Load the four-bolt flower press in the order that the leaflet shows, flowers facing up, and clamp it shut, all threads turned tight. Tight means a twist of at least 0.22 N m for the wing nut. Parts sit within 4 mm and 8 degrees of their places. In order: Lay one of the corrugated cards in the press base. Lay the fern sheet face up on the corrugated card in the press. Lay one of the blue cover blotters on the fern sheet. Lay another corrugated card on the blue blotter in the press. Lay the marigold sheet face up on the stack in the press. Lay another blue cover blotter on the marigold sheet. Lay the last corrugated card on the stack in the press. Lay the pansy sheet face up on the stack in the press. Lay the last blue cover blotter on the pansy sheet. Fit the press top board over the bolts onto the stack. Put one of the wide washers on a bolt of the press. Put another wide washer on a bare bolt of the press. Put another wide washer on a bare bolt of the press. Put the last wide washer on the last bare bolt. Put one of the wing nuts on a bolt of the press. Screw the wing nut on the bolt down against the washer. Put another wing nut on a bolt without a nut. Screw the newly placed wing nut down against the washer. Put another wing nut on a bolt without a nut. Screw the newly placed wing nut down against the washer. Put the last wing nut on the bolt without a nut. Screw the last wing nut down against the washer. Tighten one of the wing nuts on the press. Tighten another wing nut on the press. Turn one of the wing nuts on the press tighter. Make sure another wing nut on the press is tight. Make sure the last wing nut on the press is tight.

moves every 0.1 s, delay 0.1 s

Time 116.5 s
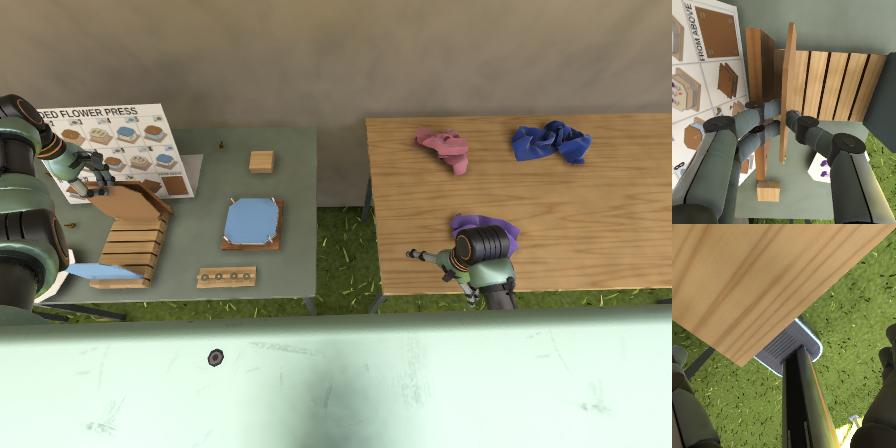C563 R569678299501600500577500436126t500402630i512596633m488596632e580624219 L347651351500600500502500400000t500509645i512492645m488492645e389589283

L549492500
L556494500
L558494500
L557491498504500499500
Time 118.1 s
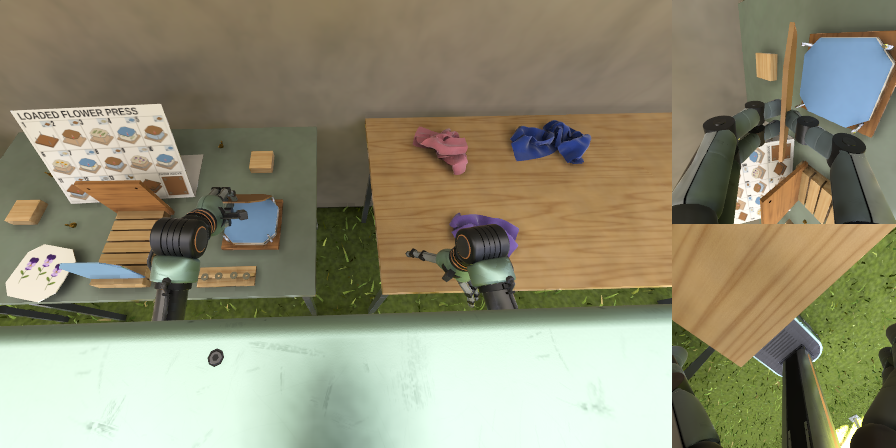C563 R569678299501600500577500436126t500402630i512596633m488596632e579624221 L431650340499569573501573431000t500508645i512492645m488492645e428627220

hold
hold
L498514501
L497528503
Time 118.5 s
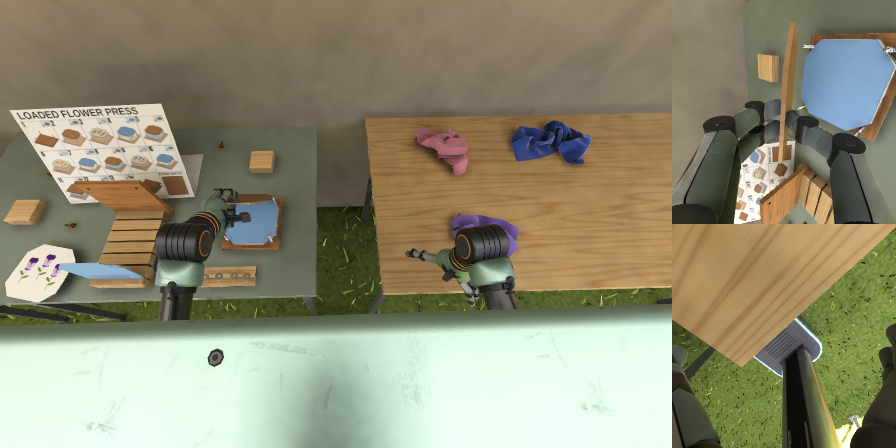C563 R569678299501600500577500436126t500402630i512596633m488596632e580624220 L433652340499567575501575433000t500508645i512492645m488492645e431627218

L498533502
L499531499500500499500
L500530491
L500527485
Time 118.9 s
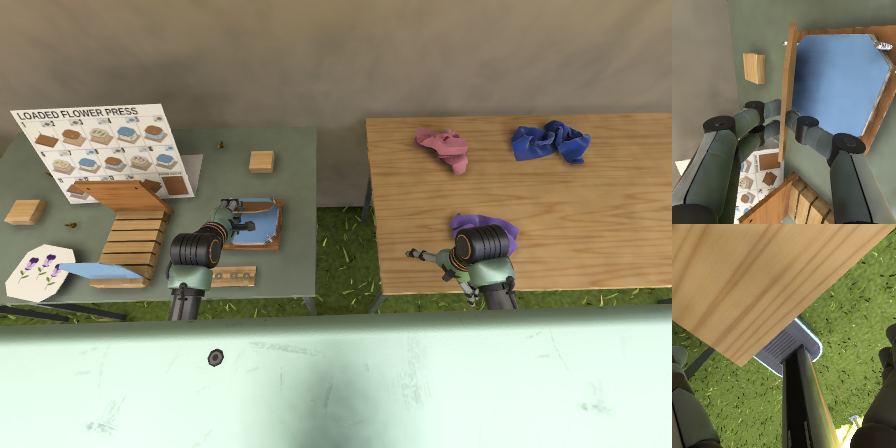C563 R569679299501600500577500436126t500402630i512596633m488596632e580624220 L431666340499567574501574433000t500508645i512492645m488492645e431627218

L500527484
L500527487
L500525491i500508497
L500523494499500500500
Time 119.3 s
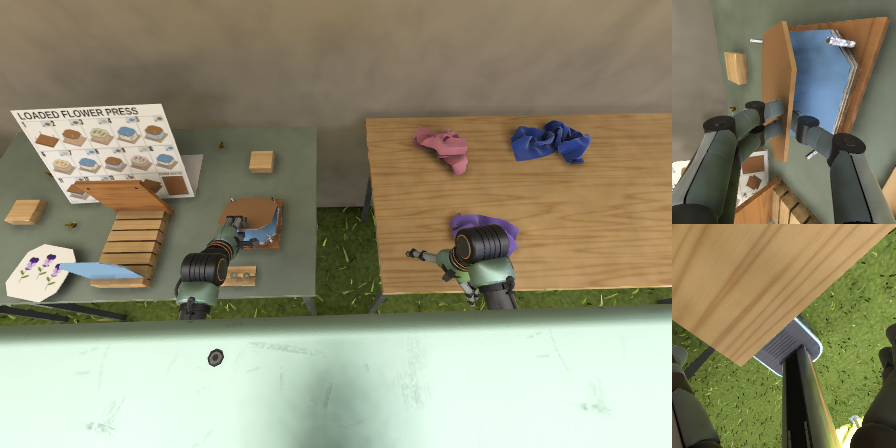C563 R569678299501600500577500436126t500402630i512596633m488596632e580624221 L432677335499567575501575433000t500509645i512493645m488493645e433626213

L500522496
L500519498t500484492i500507498m500507498
L500511499
hold
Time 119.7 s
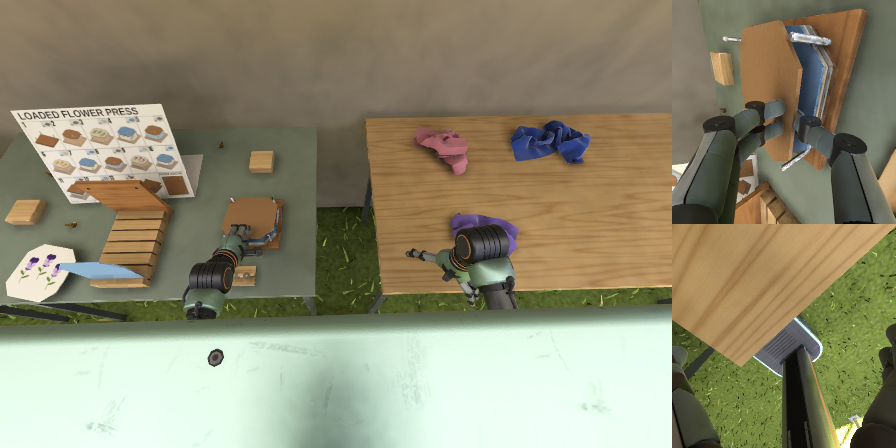C563 R569678299501600500577500436126t500402630i512596633m488596632e580624221 L432686333499566575501575434002t500512646i512493645m488493645e434626213

Li500506499m500506499
hold
Lt500485493i500505499m500505499
Lt500494498i500502500m500502500
Lt500501500i500499500m500499500
L499500500t500502500i500498500m500498500
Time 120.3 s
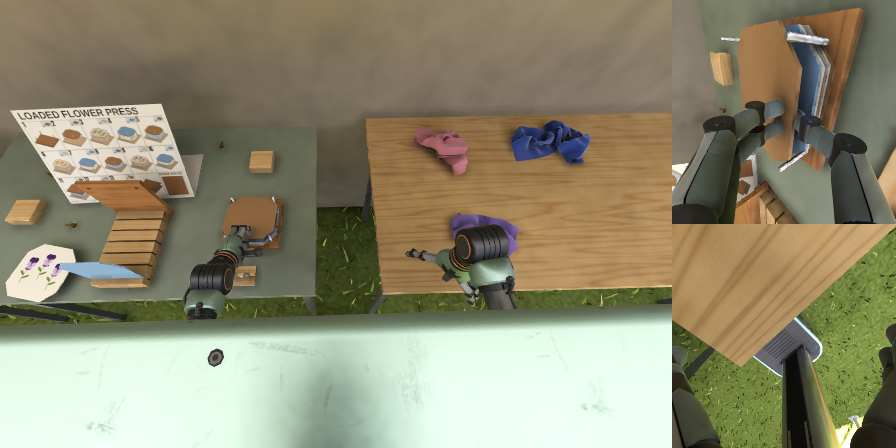C563 R569678299501600500577500436126t500402630i512596633m488596632e580624221 L432687333499566575501575434003t500513647i512493645m488492645e434626213

L499498499499500500500t500503499i500497500m500497500
L500498495t500503499i500496500m500496500
L500499491m500496500
L500499488i500499500m500499500
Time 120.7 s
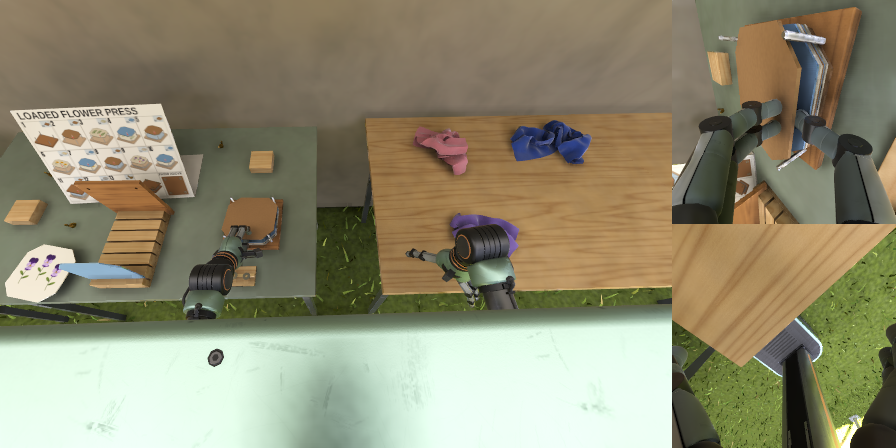C563 R569678299501600500577500436126t500402630i512596633m488596632e580624220 L432687331499567574501574433010t500517646i512490645m488489645e434626212

L500495486
L500481487
L500465489i500498501m500499501
L500457490t500499499i500497501m500497501
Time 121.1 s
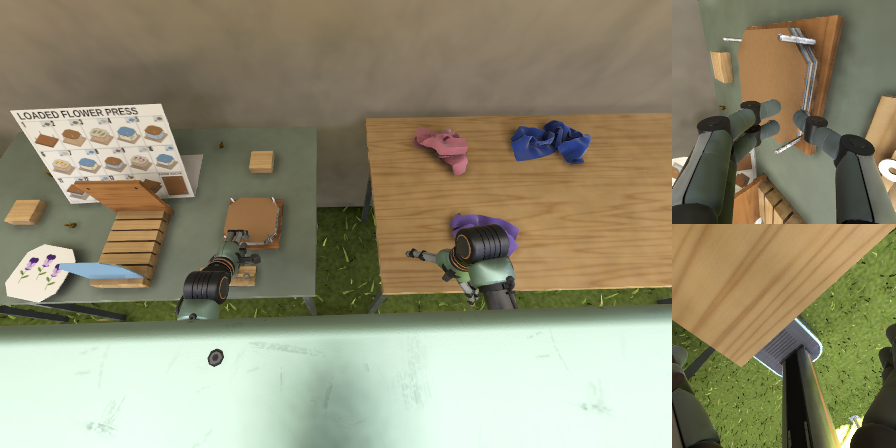C563 R569678299501600500577500436126t500402630i512596633m488596632e580624221 L432683327499567574501574433012t500518646i512489645m488489645e433624207

L500458490i500497501
L500472493
Li500498501
Lm500499501
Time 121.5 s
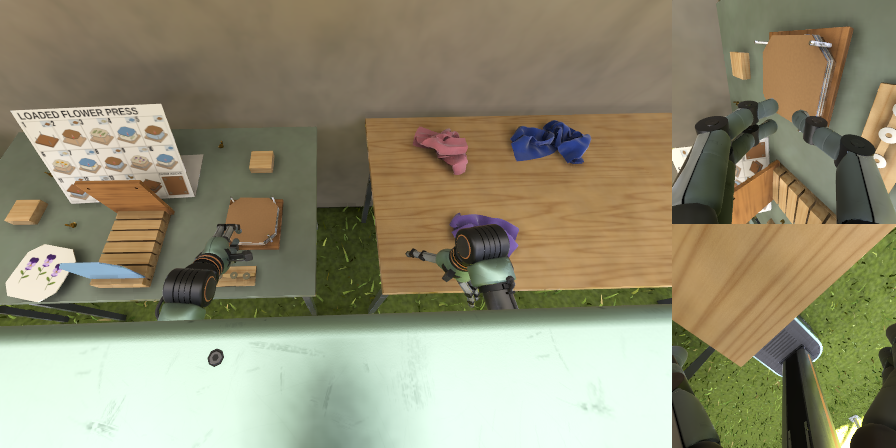C563 R569678299501600500577500436126t500402630i512596633m488596632e580624221 L432667323499567574501574433013t500517645i512486646m488486646e429620201

hold
L500499500
hold
B500503500
B500513500
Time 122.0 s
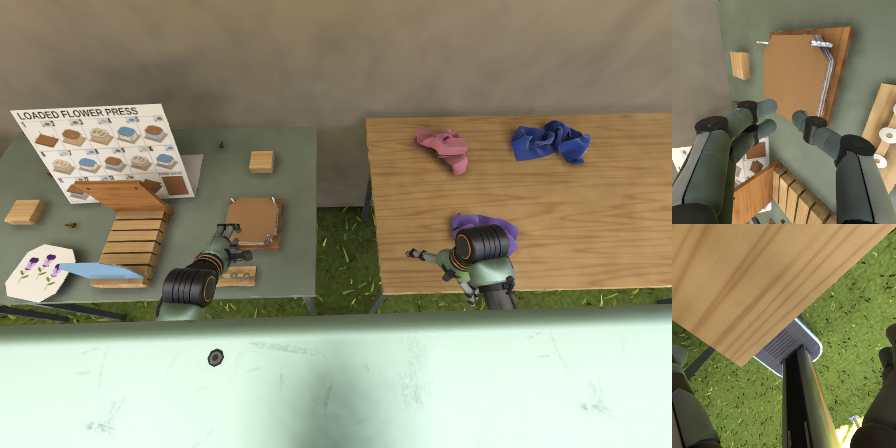C563 R569678299501600500577500436126t500402630i512596633m488596632e580624221 L432667323499567574501574433014t500517645i512485647m488485647e429620201

B500526500
B501540500
B501551500
B501557500
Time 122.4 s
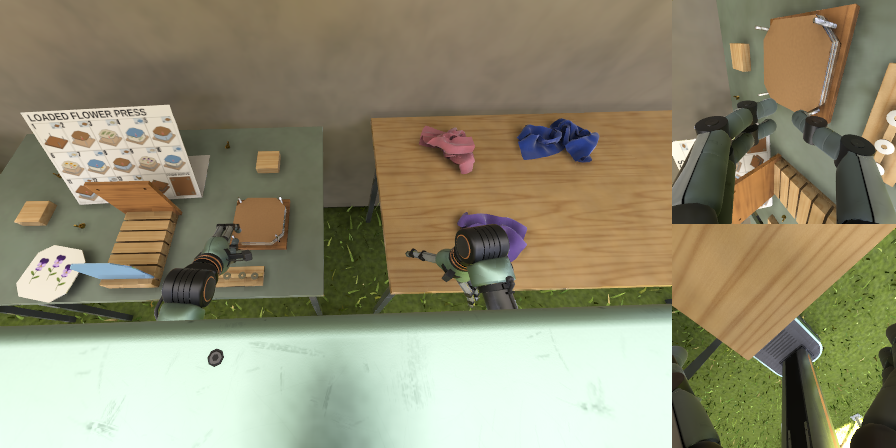C563 R567679299500600500577500436126t500402630i512596633m488596632e576625221 L430666323499567574501574433014t500517645i512485647m488485647e426620201

B500560500
B500557500
B500552500
B501542500
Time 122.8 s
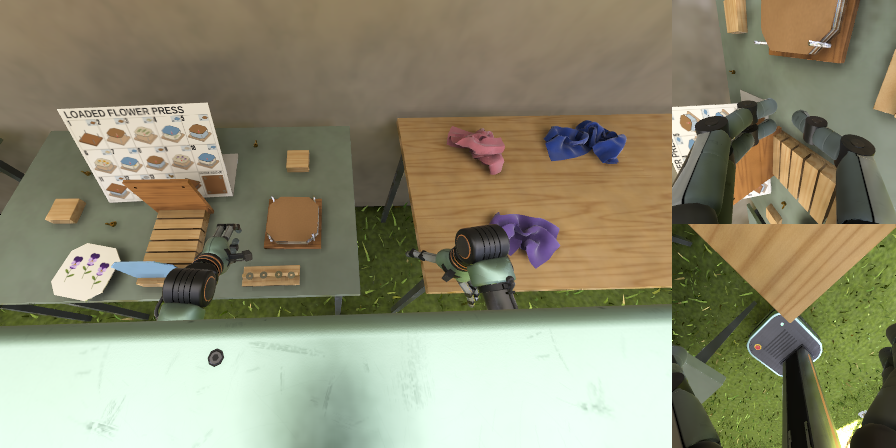C563 R569678299501600500577499436126t500402630i512596633m488596632e581624221 L432667323499567574501574433014t500517645i512485647m488485647e430620201

B501531500
B500518500
hold
hold
